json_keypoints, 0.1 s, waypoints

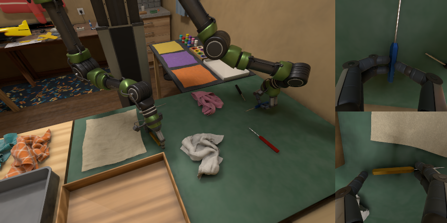R 429 59 22, 0 0 -100, -93 -37 0, 104, tips 0 -62 145, 12 60 147, -12 60 147. L 391 650 34, 0 0 -100, -99 -17 0, 8, tips 0 15 130, 12 -11 130, -12 -11 130. Base. Camera 857 31 600, -70 15 -70, 25 97 -4
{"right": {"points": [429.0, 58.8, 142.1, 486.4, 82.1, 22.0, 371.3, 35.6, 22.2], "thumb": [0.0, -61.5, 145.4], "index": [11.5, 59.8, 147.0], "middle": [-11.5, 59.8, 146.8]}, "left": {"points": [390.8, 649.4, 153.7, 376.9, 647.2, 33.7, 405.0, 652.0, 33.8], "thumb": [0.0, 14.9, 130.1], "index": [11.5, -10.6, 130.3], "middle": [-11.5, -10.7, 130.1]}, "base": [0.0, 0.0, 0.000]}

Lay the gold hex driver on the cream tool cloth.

{"right": {"points": [429.8, 60.0, 135.4, 486.8, 82.2, 14.8, 370.6, 36.5, 16.1], "thumb": [0.0, -61.8, 145.8], "index": [11.5, 59.7, 147.0], "middle": [-11.5, 60.1, 146.7]}, "left": {"points": [391.0, 649.7, 152.9, 381.3, 648.2, 32.9, 401.1, 651.6, 32.9], "thumb": [0.0, 11.0, 128.1], "index": [11.5, -7.8, 128.4], "middle": [-11.5, -6.9, 127.5]}, "base": [-0.4, -0.2, 0.000]}
